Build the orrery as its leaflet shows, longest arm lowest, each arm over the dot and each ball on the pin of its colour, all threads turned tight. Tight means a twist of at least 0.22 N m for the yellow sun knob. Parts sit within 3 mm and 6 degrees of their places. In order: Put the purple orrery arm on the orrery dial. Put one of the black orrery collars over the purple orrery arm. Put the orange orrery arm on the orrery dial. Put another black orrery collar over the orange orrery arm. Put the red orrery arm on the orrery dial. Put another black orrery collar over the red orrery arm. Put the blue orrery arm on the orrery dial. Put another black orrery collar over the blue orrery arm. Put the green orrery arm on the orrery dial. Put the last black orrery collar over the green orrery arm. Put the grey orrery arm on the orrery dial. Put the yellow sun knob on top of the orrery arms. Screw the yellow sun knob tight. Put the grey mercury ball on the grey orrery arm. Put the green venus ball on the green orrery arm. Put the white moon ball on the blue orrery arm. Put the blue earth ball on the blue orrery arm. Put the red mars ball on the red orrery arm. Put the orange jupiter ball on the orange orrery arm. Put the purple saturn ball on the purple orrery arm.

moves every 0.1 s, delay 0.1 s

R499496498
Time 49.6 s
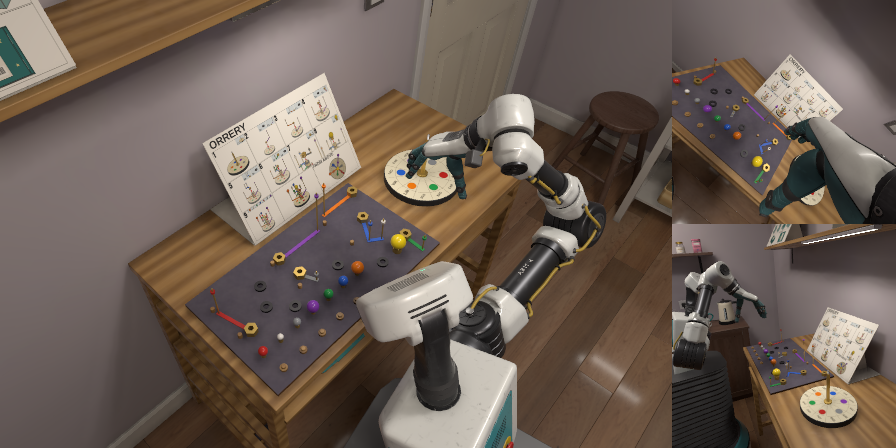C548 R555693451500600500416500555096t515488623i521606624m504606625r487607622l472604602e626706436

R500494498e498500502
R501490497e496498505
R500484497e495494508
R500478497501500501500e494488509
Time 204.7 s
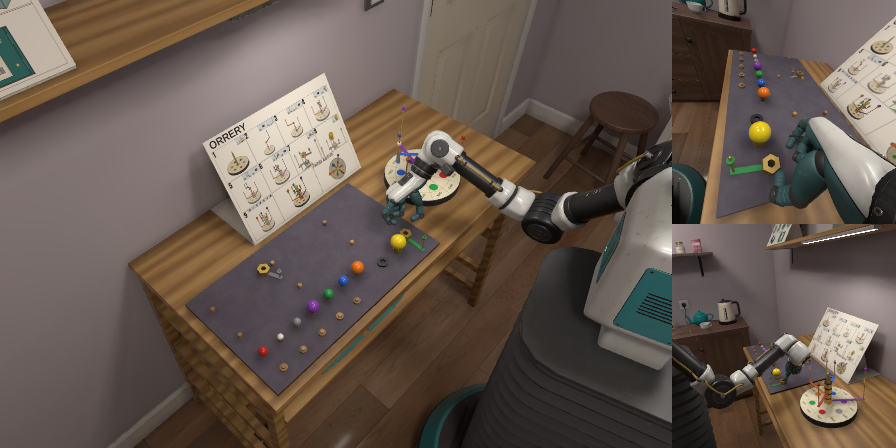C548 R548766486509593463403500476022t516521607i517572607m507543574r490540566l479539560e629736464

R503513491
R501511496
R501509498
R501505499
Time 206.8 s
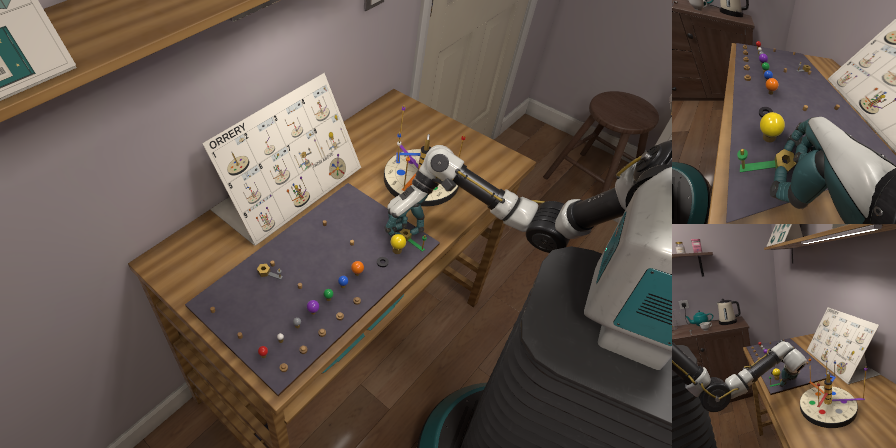C548 R549773482509593463403500476013t517527607i517565608m507544568r490540561l479539555e631738460

R500486499m500500497r500501497l500501498
R500474499
R500462499
R501452500t501520490m500501498r499501499l500501499
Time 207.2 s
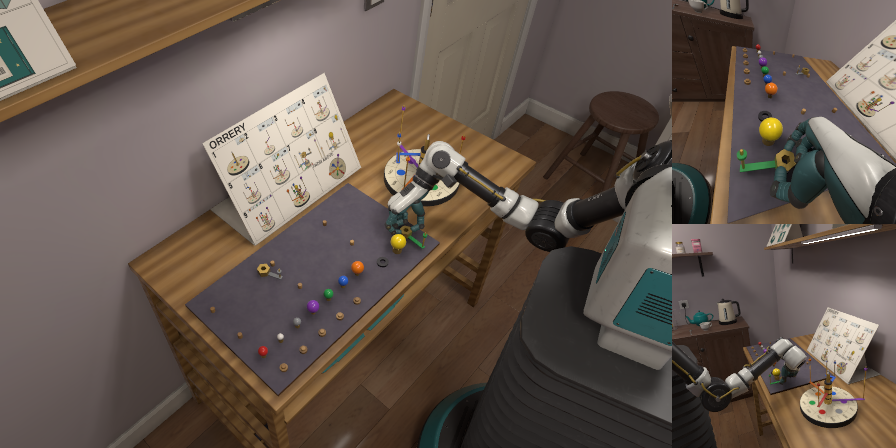C548 R549768482509593463403500476013t517527607i517565608m507544565r491541557l479540552e630738461

R501445502
R503443507500501500500
R505444514500502500500r500502499l500501499
R508450524500504500500
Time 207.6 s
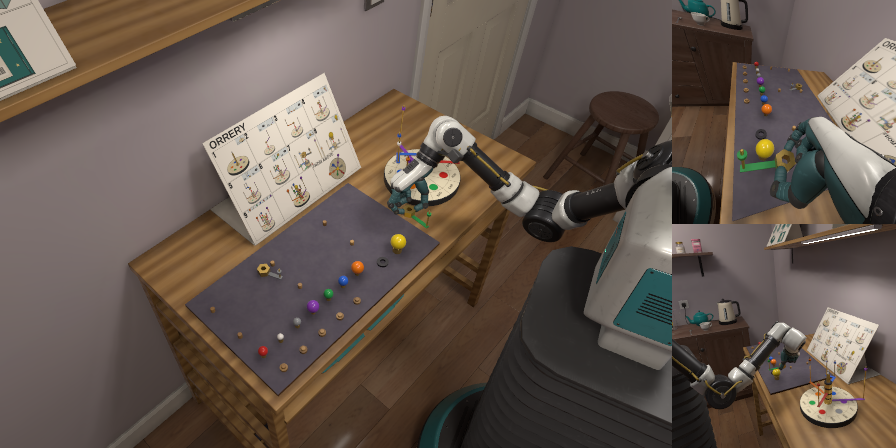C548 R550748484508593464403500477013t517527607i517565608m507545563r490542556l478541551e629734467

R511457534500505500500
R514466542500506500500
R515476547500506500500
R516485550500507500500
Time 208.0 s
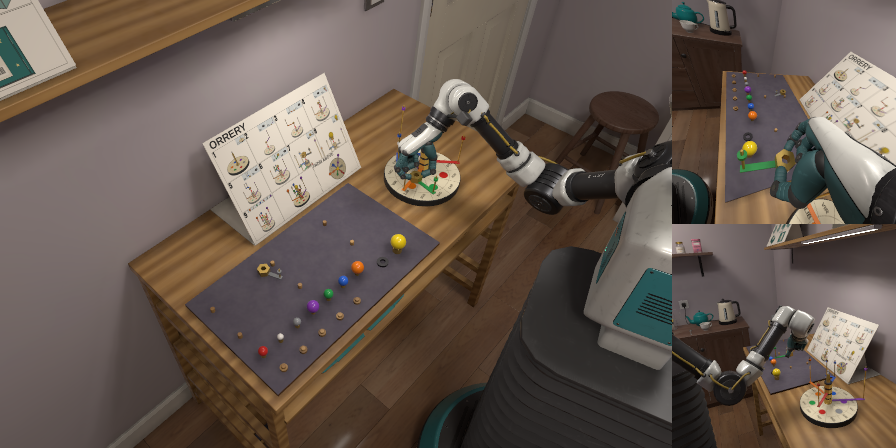C548 R554731497506593464401500483013t517527607i518565608m507545563r490543556l478542551e632724481

R516491552500507500500
R517494553500508500500
R517496553500508500500
R517497550500507500500
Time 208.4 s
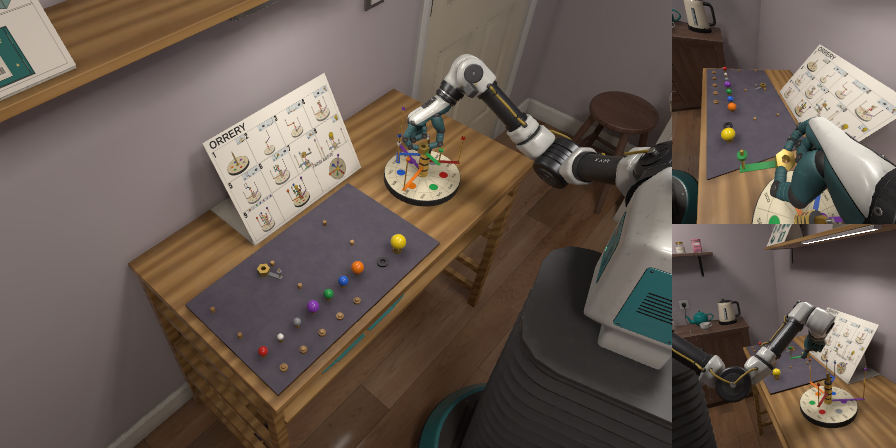C548 R560727519503593463400500493013t517527607i518565608m507545563r490543556l478542551e638714492

R515497544501506500500
R512497534501505500500
R508497523501504500500
R505497513
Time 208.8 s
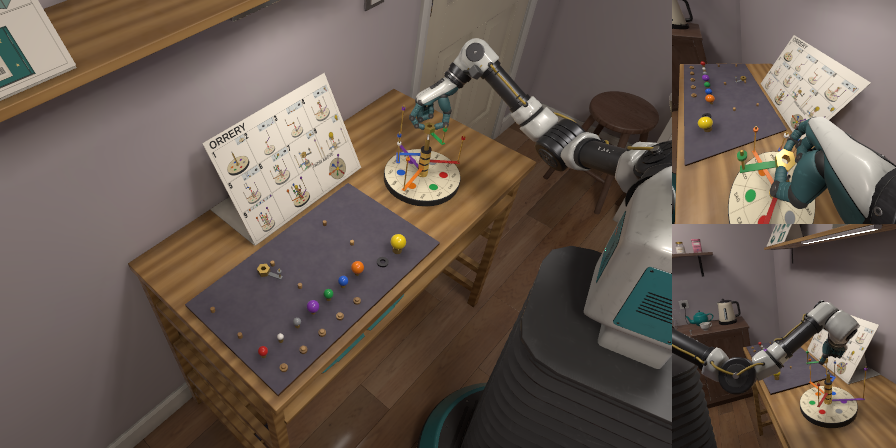C548 R566727537499593462400500502013t517527607i518565608m507545563r490543556l478542551e637706497

hold
R501497500
hold
hold
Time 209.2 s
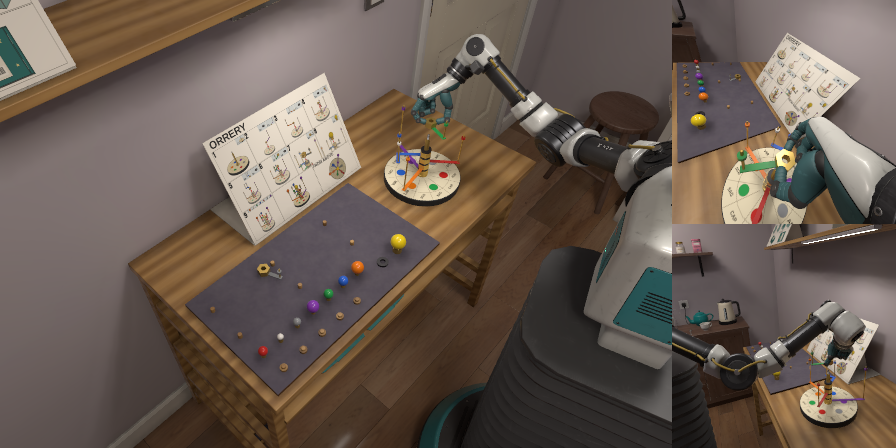C548 R567726541499593463400500504013t517527607i518565608m507545563r490543556l478542551e637704498

hold
hold
hold
R500498497
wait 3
R500507498500501500500
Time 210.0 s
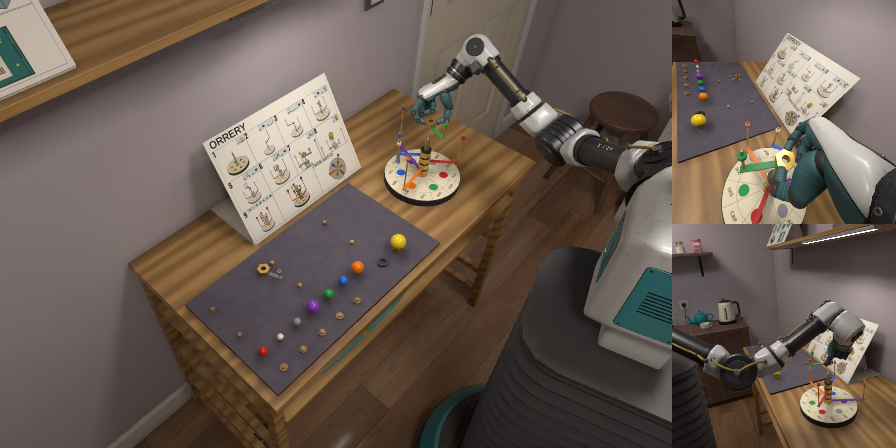C548 R567726541499593463400500504013t517527607i518565608m507545563r490543556l478542551e637704498

R500515497
R501518497500501500500
R501515498
R501512498
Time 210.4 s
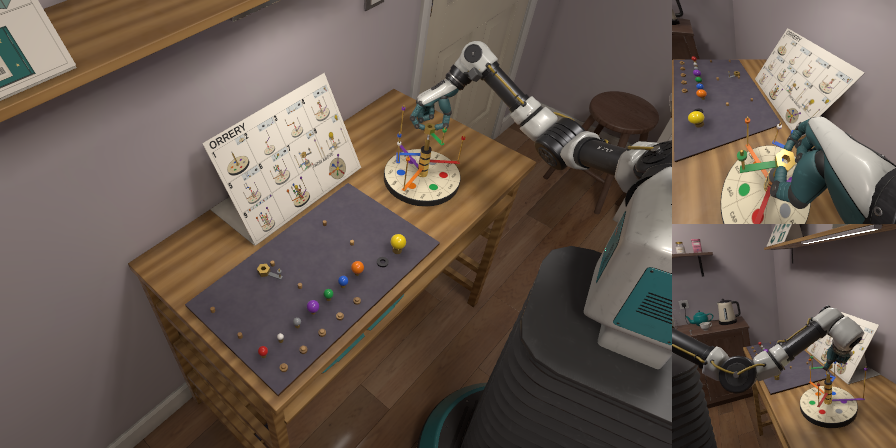C548 R566732541498593463400500505013t517527607i518565608m507545563r490543556l478542551e638707497

R500511498
R500510498
R501511498
R501513499
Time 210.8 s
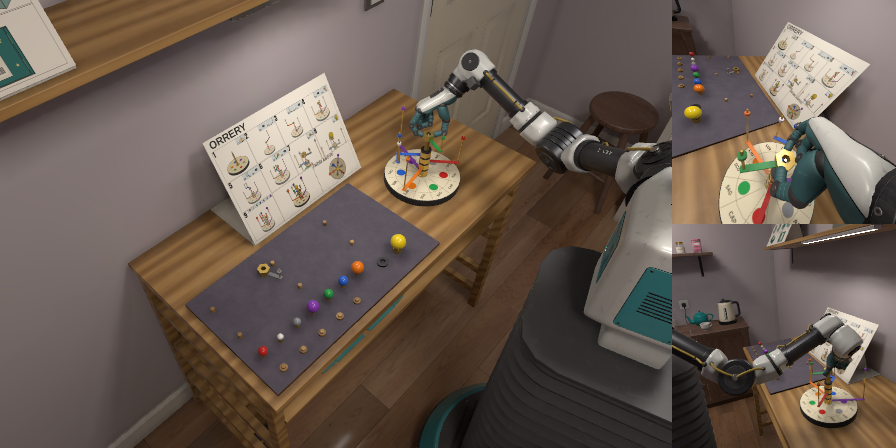C548 R566737541498593463400500505013t517527607i518565608m507545563r490543556l478542551e638708496

R501515499
R500515498
R500512498
R501506498
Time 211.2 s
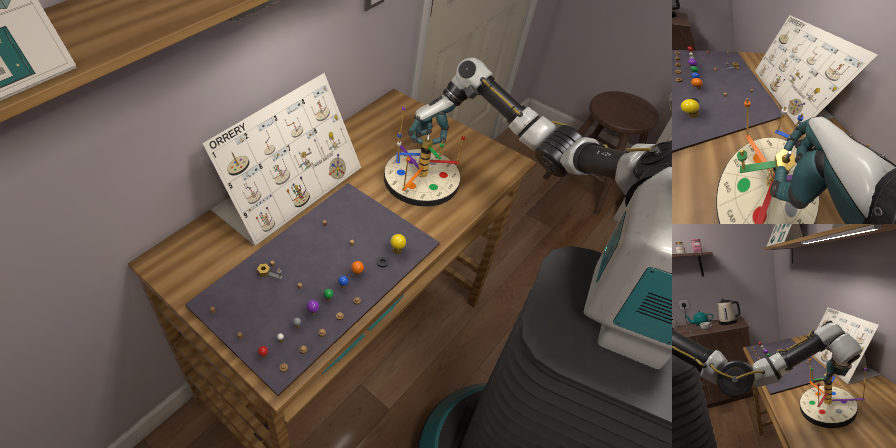C548 R566744541498593463400500505013t517527607i518565608m507545563r490543556l478542551e638710495

R501501498
hold
hold
Rt501510495i502489495
Rt501500500i500499500
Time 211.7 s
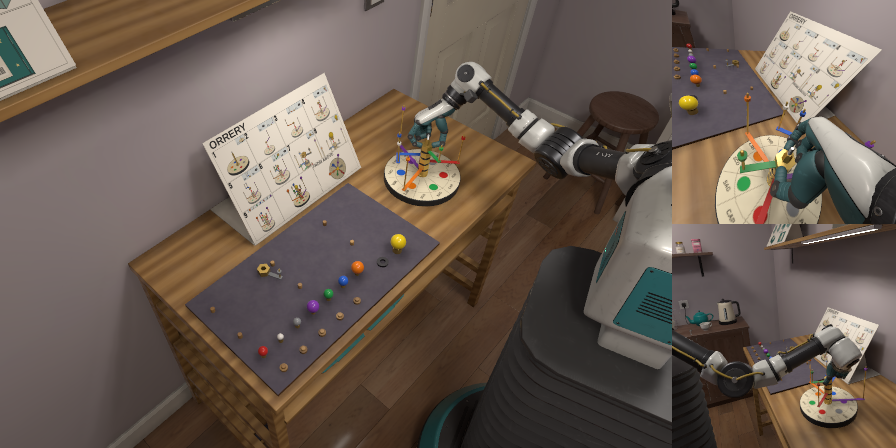C548 R567746541498593463400500505013t517527607i518565608m507545563r490543556l478542551e638711495

Rt500498500i500502500
Rt499495500i499504500
Rt499494501i499506499m500499503r500499502l500499501
Rt499496499m500499506r500496504l501497503
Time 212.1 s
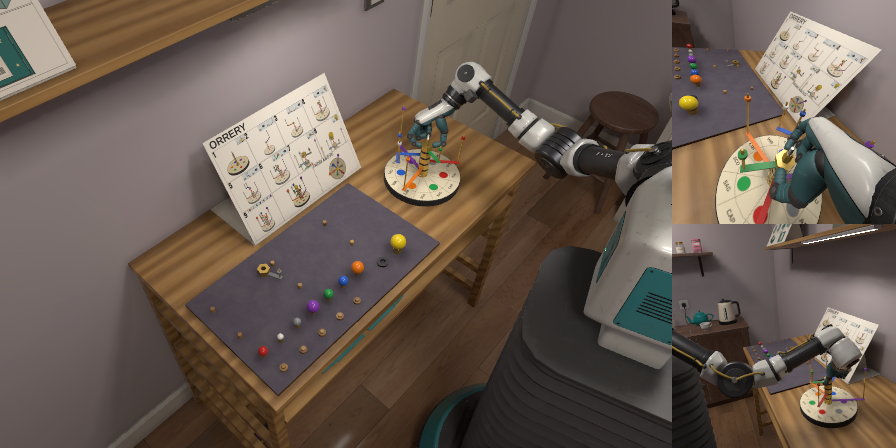C548 R567746540498593463400500505018t517524607i517568608m507545563r490543556l478542551e638711495

Rt500500499i500502499r500499505l501497505
Rm500500506r500499503
R500493499m500500506r500500506l500500505
R500485499r500499505
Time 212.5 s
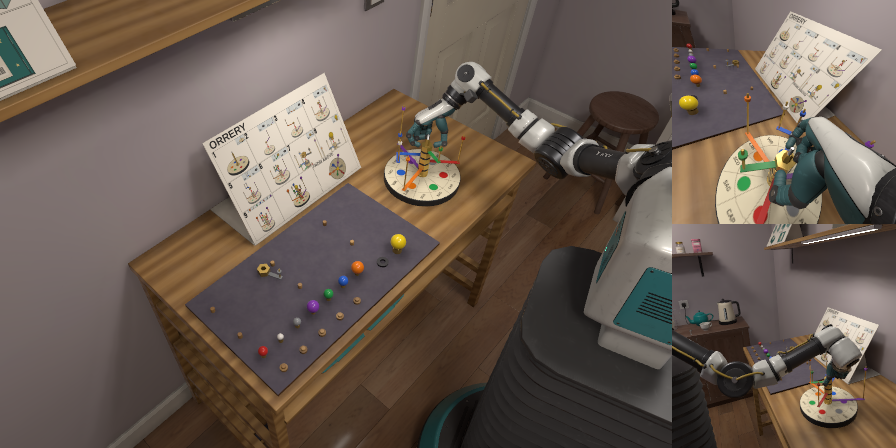C548 R567746541498593463400500505020t517522606i517571607m507543570r490541561l479539555e638711495

R500475498
R501469498500501500500r500500502l500500502
R501470497500504500500t500498500i500502500
R501477496500508500500
